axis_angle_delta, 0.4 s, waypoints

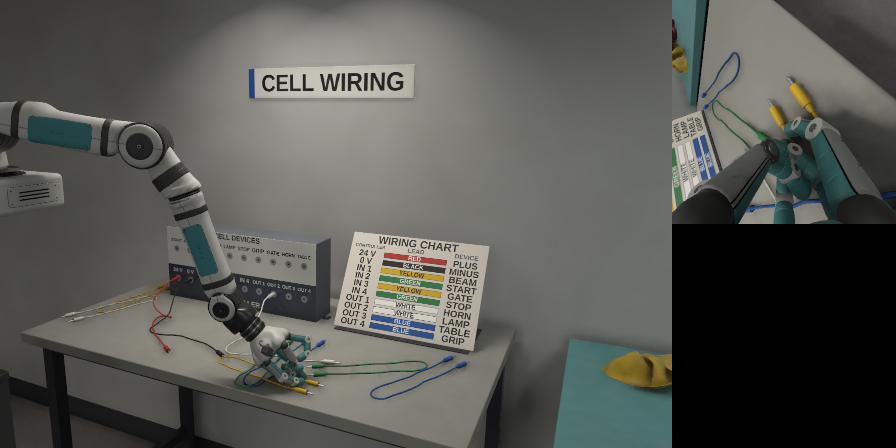R 356 -631 16, 25 -67 -70, 35 74 -58, 21, tips 0 28 98, 13 -3 146, -7 -11 122, -7 11 146, -26 -8 109. Base. Camera -720 -1227 643, 89 42 -20, 43 -90 1

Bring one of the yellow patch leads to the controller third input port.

position: -0.1 0.2 -0.6; rotation: 0.90 0.43 -0.05 0.6; gripper: 1.3; thumb: 0.0 -0.1 0.2; index: -1.3 0.3 -0.8; middle: -0.2 -0.2 -0.3; ring: 0.7 -1.1 -0.8; little: 0.0 0.0 0.0
base: 0.0 0.0 0.0
